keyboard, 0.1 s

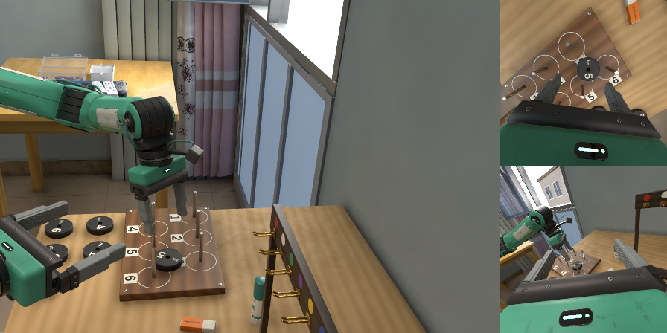R -190 378 532, 59 7 80, 80 9 -60, 110. L -129 539 815, 16 98 -12, -60 0 -80, 80. Camera 1452, 3 45 89, 100 -7 0

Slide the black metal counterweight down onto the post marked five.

L> d1 f3 s3 e4
